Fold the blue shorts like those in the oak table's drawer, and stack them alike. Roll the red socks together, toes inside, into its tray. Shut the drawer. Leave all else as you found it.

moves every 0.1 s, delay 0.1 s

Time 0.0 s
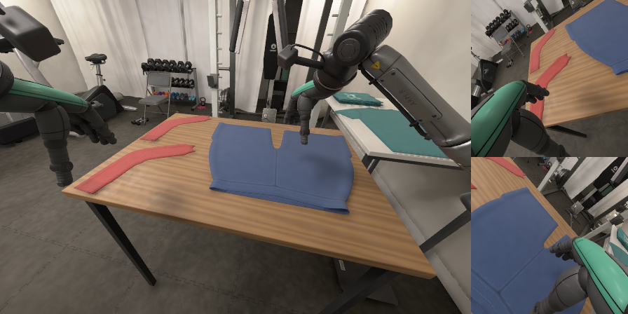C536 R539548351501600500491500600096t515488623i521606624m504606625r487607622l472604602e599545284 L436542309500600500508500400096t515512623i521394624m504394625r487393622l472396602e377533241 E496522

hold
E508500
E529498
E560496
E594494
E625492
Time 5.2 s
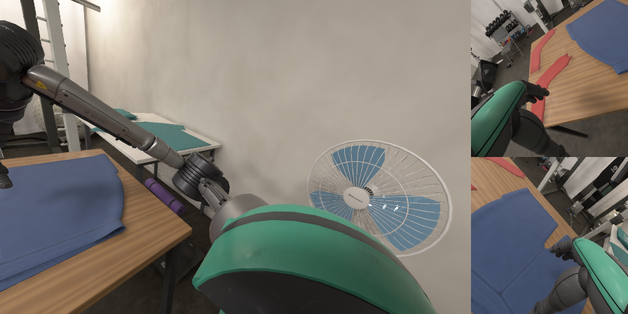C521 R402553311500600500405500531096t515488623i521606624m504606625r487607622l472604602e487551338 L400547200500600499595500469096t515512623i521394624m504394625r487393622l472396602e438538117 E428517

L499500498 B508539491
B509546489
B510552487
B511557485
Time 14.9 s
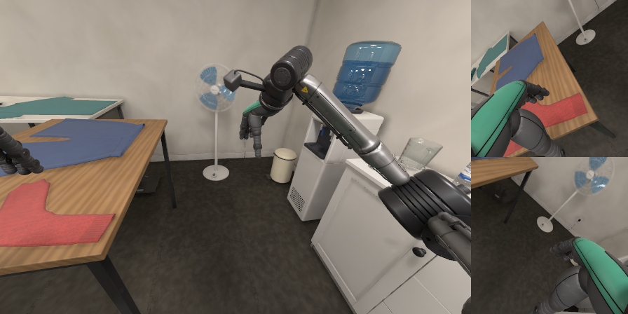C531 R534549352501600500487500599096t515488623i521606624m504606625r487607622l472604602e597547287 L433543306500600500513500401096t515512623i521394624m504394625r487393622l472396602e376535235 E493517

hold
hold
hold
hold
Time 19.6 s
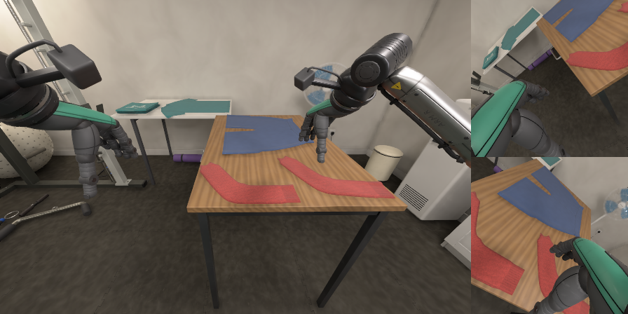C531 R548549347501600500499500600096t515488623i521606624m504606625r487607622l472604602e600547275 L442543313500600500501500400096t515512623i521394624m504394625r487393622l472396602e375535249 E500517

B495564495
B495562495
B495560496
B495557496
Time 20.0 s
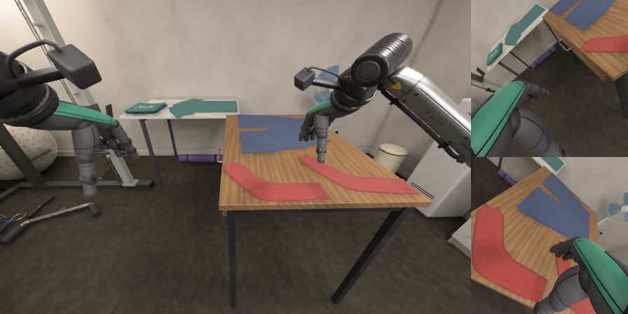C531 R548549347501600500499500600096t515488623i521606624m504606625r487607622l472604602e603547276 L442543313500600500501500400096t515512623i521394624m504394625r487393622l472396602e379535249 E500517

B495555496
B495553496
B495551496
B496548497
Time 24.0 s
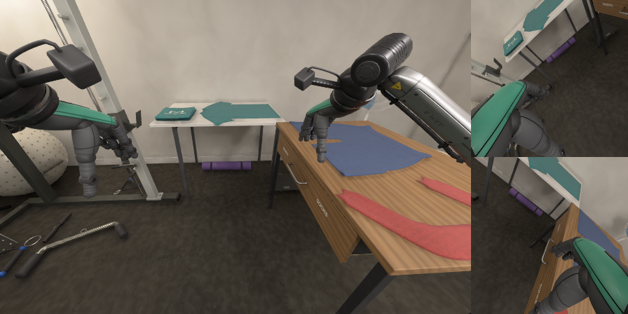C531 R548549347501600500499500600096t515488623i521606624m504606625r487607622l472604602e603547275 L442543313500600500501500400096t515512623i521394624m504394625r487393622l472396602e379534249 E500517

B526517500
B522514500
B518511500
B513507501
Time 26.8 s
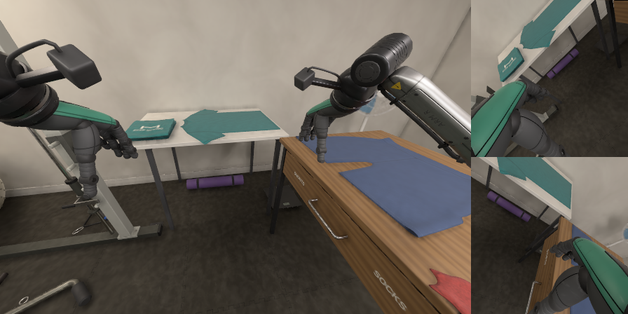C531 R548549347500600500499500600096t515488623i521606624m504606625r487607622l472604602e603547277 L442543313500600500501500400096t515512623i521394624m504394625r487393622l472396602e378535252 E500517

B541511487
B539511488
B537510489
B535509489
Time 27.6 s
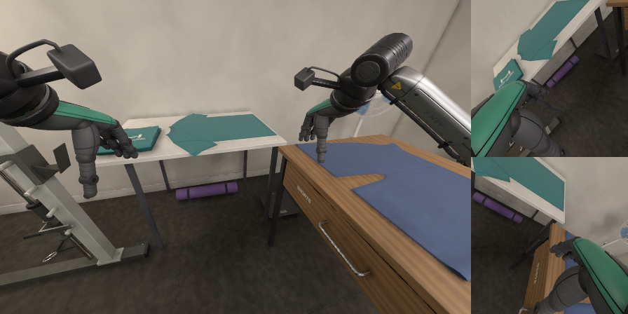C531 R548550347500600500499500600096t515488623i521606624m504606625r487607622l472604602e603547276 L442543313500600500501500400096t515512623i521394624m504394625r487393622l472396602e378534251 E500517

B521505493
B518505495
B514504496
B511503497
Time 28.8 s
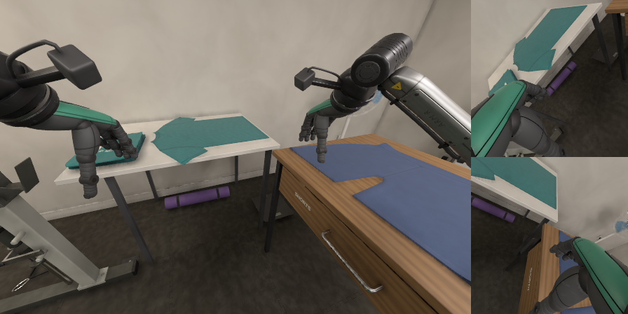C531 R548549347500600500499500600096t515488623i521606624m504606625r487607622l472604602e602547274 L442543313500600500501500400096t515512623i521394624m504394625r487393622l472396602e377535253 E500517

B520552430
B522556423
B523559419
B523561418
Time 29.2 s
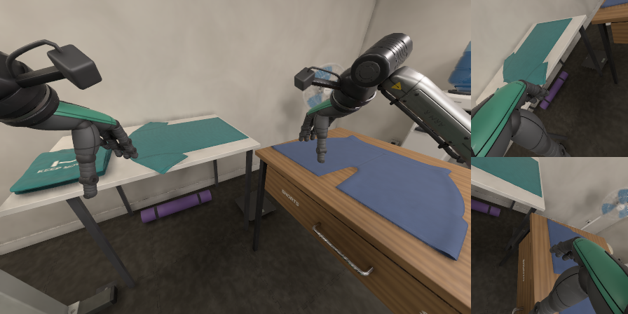C531 R548549348500600500499500600096t515488623i521606624m504606625r487607622l472604602e603547276 L442543313500600500501500400096t515512623i521394624m504394625r487393622l472396602e378535250 E500517

B523560418
B523558421
B522555425
B519550432
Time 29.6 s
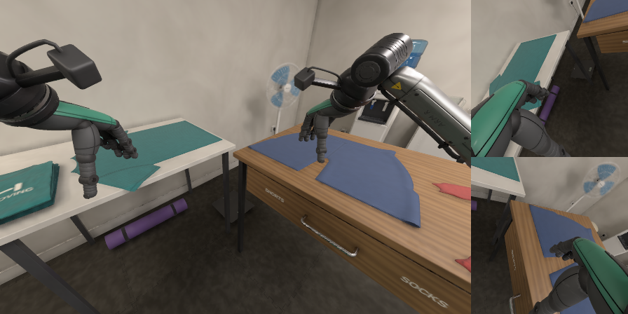C531 R548549348501600500499500600096t515488623i521606624m504606625r487607622l472604602e603547276 L442543313500600500501500400096t515512623i521394624m504394625r487393622l472396602e379535250 E500517

B516544441
B513536452
B509528463
B506518475
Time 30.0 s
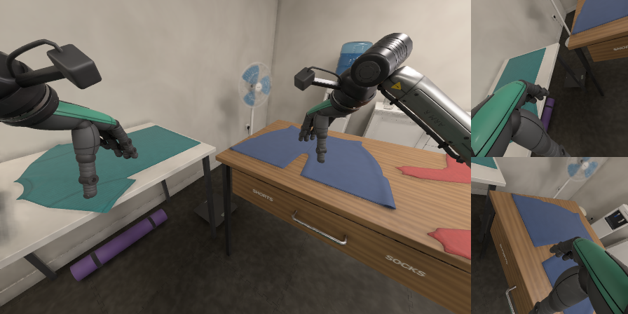C531 R548549347501600500499500600096t515488623i521606624m504606625r487607622l472604602e603547275 L442544313500600500501500400096t515512623i521394624m504394625r487393622l472396602e378535251 E500517

B502508488
B499503491
B495503483
B491507467
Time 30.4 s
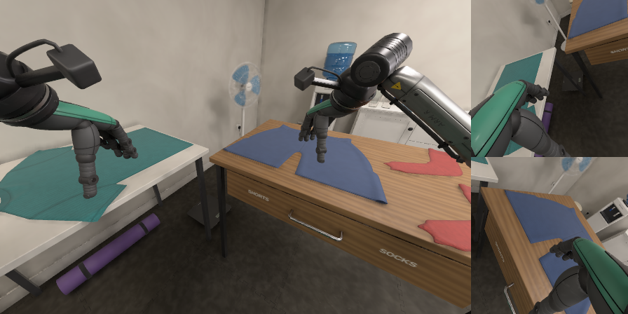C531 R548550347501600500499500600096t515488623i521606624m504606625r487607622l472604602e603547274 L442543313500600500501500400096t515512623i521394624m504394625r487393622l472396602e378534250 E500517

B487511453
B483514441
B481516432
B480518425
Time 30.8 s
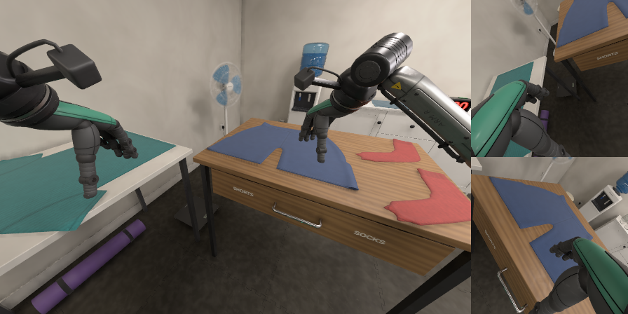C531 R548549347501600500499500600096t515488623i521606624m504606625r487607622l472604602e604547272 L442543313500600500501500400096t515512623i521394624m504394625r487393622l472396602e379535251 E500517

B479519422
B479519421
B479518423
B481517428
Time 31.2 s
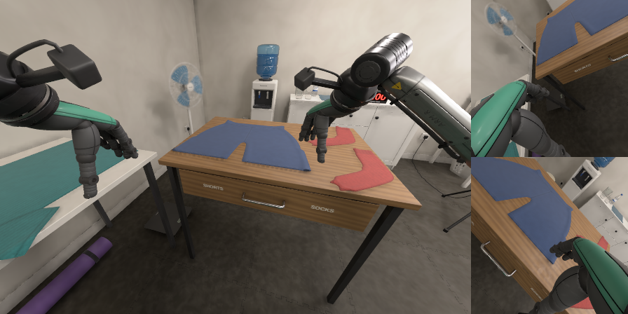C531 R548549347500600500499500600096t515488623i521606624m504606625r487607622l472604602e604547272 L442543313500600500501500400096t515512623i521394624m504394625r487393622l472396602e379535252 E500517

B482514436
B486512447
B489509459
B493506474
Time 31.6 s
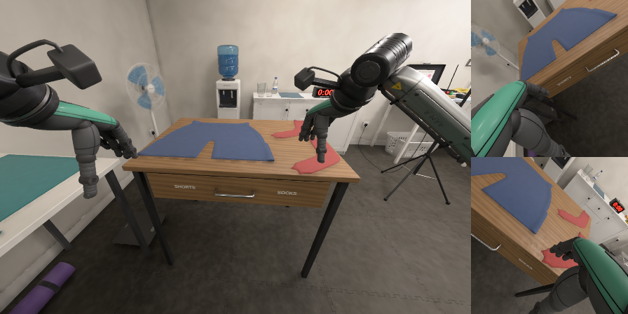C531 R548549348500600500499500600096t515488623i521606624m504606625r487607622l472604602e603547274 L442543313500600500501500400096t515512623i521394624m504394625r487393622l472396602e378535251 E500517

B496502488
hold
hold
hold
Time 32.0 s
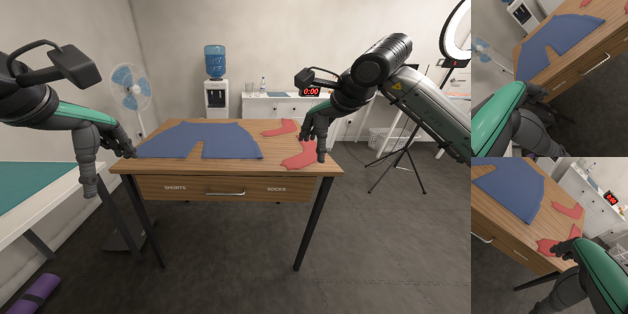C531 R548549347500600500499500600096t515488623i521606624m504606625r487607622l472604602e603547276 L442543313500600500501500400096t515512623i521394624m504394625r487393622l472396602e378535250 E500517

hold
hold
Lt505497501i500497499m500499500
Lt534476502i501487494m500492499r500497499
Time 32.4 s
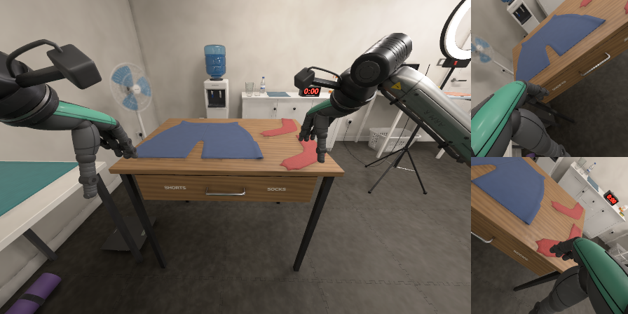C531 R548549347501600500499500600096t515488623i521606624m504606625r487607622l472604602e603547276 L442543313500600500501500400096t516511623i521394624m504394625r487393622l472396602e378535250 E500517

Lt557446489i503478488m500478495r499488496l498496497
Lt552420469i505469477m500465486r497476488l494493495
Lt514413454i504475480m500469484r496473484l491487489
Lt484435462m500481487r497481487l490485486
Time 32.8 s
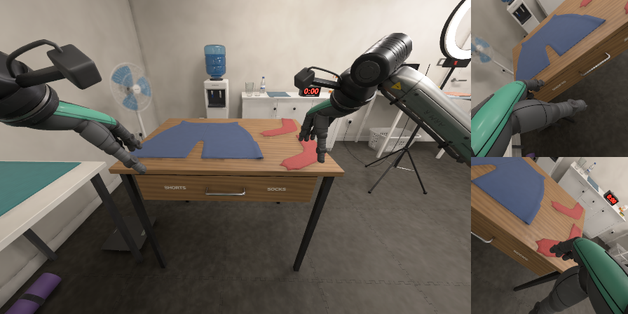C531 R548549347501600500499500600096t515488623i521606624m504606625r487607622l472604602e603547276 L442543313500600500501500400055t579432596i525364606m504359613r485370611l467391599e378535250 E500517

Li501494494m500490491r498490492l494489489
Lt489489493i501499499
Lt497498500i499518511m501507505r500502501l499498497
Lt503502502i498542514m501533514r501520510l501507504
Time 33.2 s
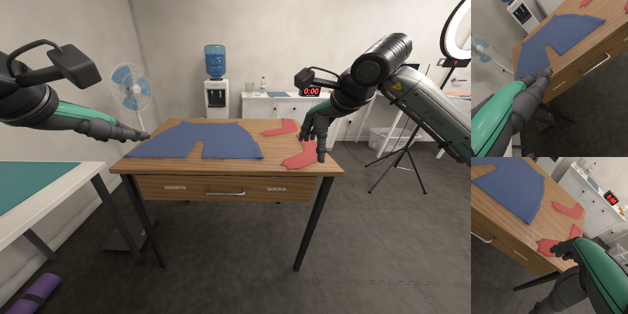C531 R548549347501600500499500600096t515488623i521606624m504606625r487607622l472604602e603547276 L442543313500600500501500400021t559399576i526370608m504355610r483363605l462383592e378535250 E500517

Lt503504503i497551505m501554510r503543510l504525508
Lt502503503i498538495m500547499r503550500l506541503
Lt501502502m500529494r502538492l505538494
Lt502501500i500506497
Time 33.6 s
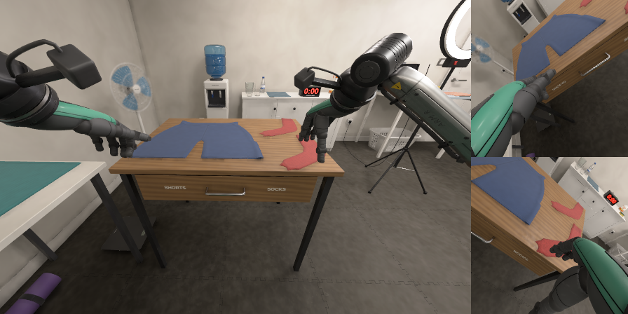C531 R548549347501600500499500600096t515488623i521606624m504606625r487607622l472604602e603547276 L442543313500600500501500400000t562402580i523416608m505409614r486415609l468423596e378535250 E500517

Lt502502500i500504497m500507497
Lt502502500l500502498
L502502501501500500500r500501500
L505505503503500500500
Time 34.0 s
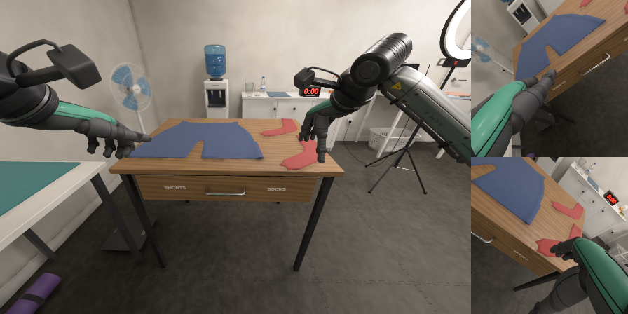C531 R548549347501600500499500600096t515488623i521606624m504606625r487607622l472604602e603547276 L442544314500600500501500400000t564404580i523420605m505416611r487421606l468431591e378535250 E500517

L509509506505500500500
L512513508506500500500
L515518511508500500500
L518522514510500500500
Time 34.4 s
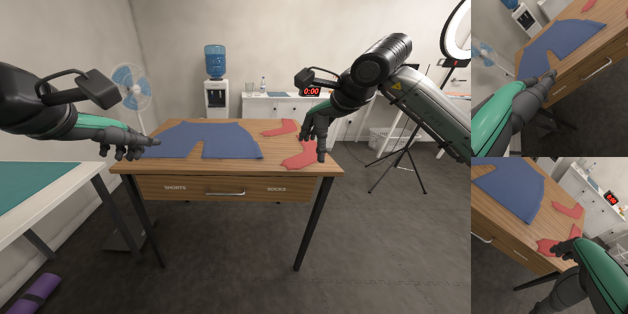C531 R548549347501600500499500600096t515488623i521606624m504606625r487607622l472604602e603547276 L447549317499600508501508400000t564404580i523420605m505416611r487422606l468431591e379537251 E500517

L520524516512500499500
L521526517513500499500
L521527518513500500500
L521528519513500500500
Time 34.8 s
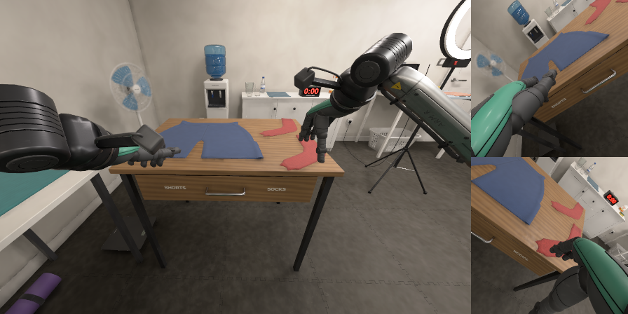C531 R548549347501600500499500600096t515488623i521606624m504606625r487607622l472604602e603547276 L455559325499597525501525403000t564404580i523420605m505416611r487422606l468431591e381542255 E500517

L521527519514501499500
L521527519514501499500
L520527520514500499500
L520528521513500500500e513519514
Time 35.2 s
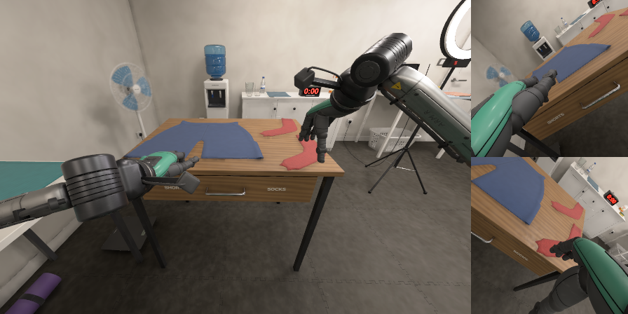C531 R548549347501600500499500600096t515488623i521606624m504606625r487607622l472604602e603547276 L463570334500591542501542409000t564404580i523420605m505416611r487422606l468431591e385549260 E500517

L519528521513500500500e514519514
L519527521513500500500e515520513
L518528521512500499500e517523512
L518527522511500499500e518521512
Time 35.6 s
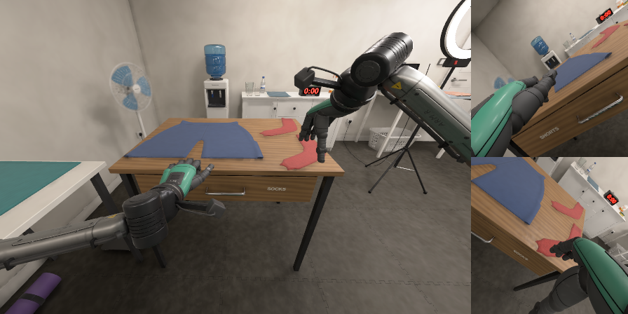C531 R548549347501600500499500600096t515488623i521606624m504606625r487607622l472604602e603547276 L472583344500581559500559419000t564404580i523420605m505416611r487422606l468431591e391557265 E500517

L517528522509500500500
L516527524509500500500
L516527524509500500500
L516528524509500499500
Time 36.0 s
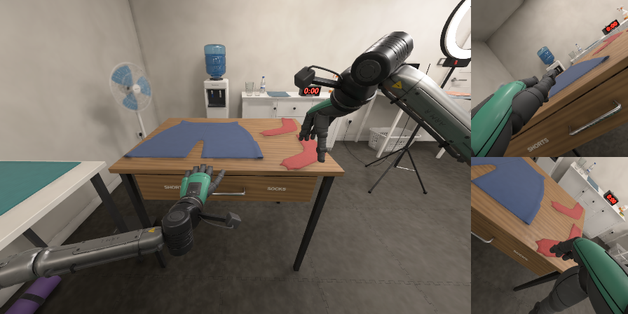C531 R548549347501600500499500600096t515488623i521606624m504606625r487607622l472604602e603547276 L477593353499574567500567426000t564404580i523420605m505416611r487422606l468431591e399566270 E500517

L515527524509500499500
L514527525508499500500e525515510
L514527525508499500500e527513510
L513525525508500500500
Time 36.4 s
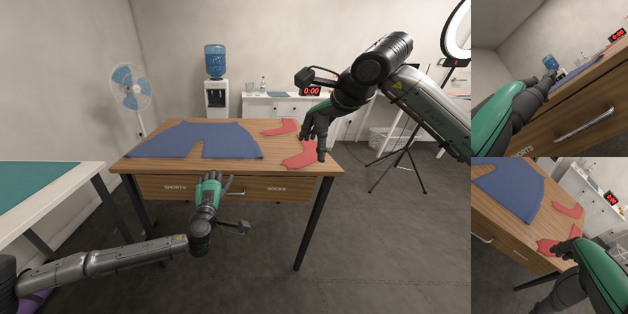C531 R548549347501600500499500600096t515488623i521606624m504606625r487607622l472604602e603547276 L484605365499565576500576435000t564404580i523420605m505416611r487422606l468431591e409573274 E500517

L511524522507500500500
L509521519506500500500
L508516515505500499500
L506512512504500499500
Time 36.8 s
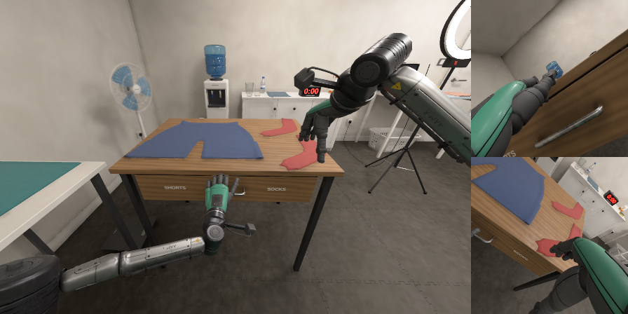C531 R548549347501600500499500600096t515488623i521606624m504606625r487607622l472604602e603547276 L488613373500559581500581441000t564404580i523420605m505416611r487422606l468431591e419578276 E500517

L503507507503500500500
L501503503
hold
hold
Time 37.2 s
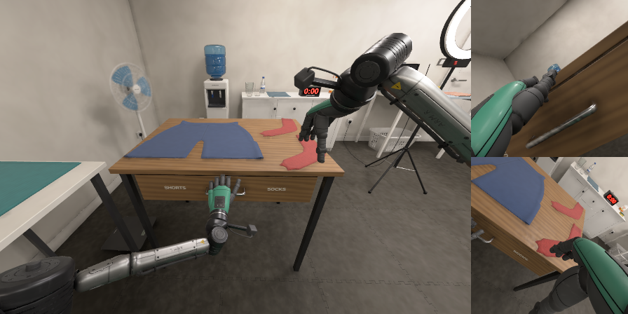C531 R548549347501600500499500600096t515488623i521606624m504606625r487607622l472604602e603547276 L488614374500557582500582443000t564404580i523420605m505416611r487422606l468431591e422579276 E500517

L500502502
L500505504
L500509506
L500512507
L500514507
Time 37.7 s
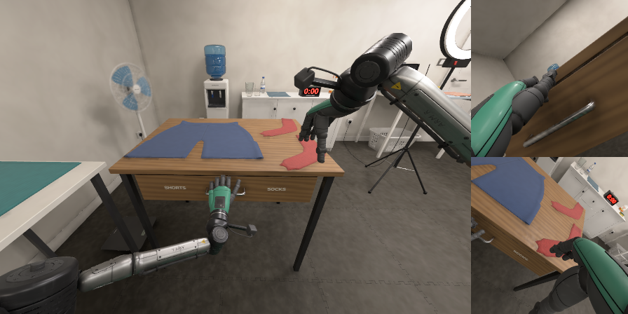C531 R548549347501600500499500600096t515488623i521606624m504606625r487607622l472604602e603547276 L488618377499557582500582443000t564404580i523420605m505416611r487422606l468431591e424580276 E500517

L500514506
L500515504e510502502
L500515503500500499500
L501514502
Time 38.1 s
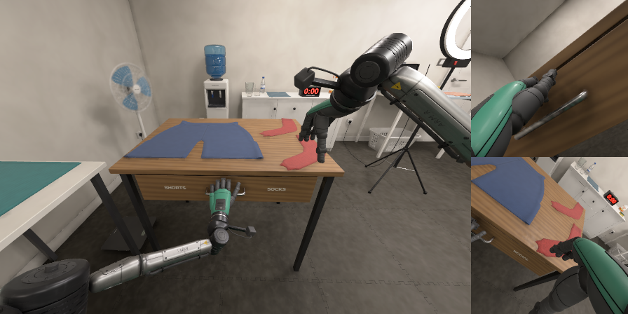C531 R548549347501600500499500600096t515488623i521606624m504606625r487607622l472604602e603547276 L488624379500557582500582443000t564404580i523420605m505416611r487422606l468431591e428581277 E500517

L500515501
L500515500
L500515500
L500517501l501501501
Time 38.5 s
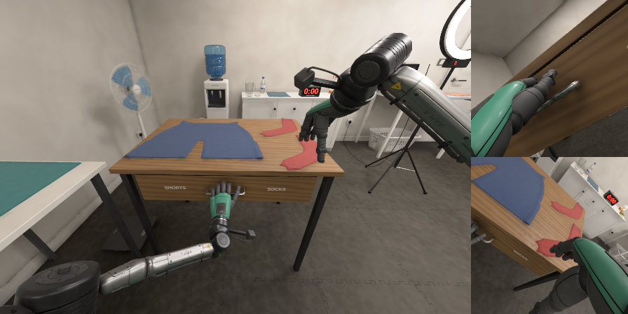C531 R548549348500600500499500600096t515488623i521606624m504606625r487607622l472604602e603547276 L488628379499556583500583444000t564404580i523419605m505416611r486419606l468431590e432583277 E500517

L500517501l501501502
L500516501r501505499
Lr501506498
L500513502i500506499r501508498l500503503
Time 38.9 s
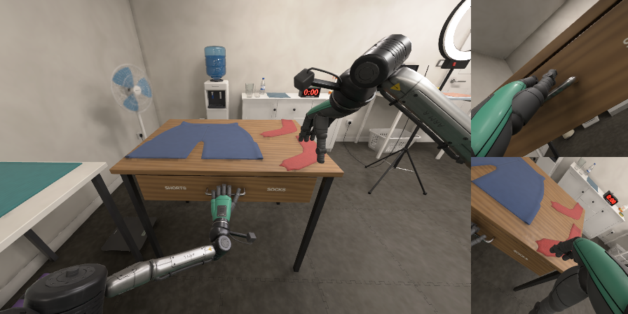C531 R548549348501600500499500600096t515488623i521606624m504606625r487607622l472604602e603547276 L488630380497556583500583444000t564404580i523415606m505416611r487417607l469431589e434584277 E500517

Lr500508497
Li499507498r500509497
L500510500i499507498r500509496l500502504
L500510497i499508498r500510496
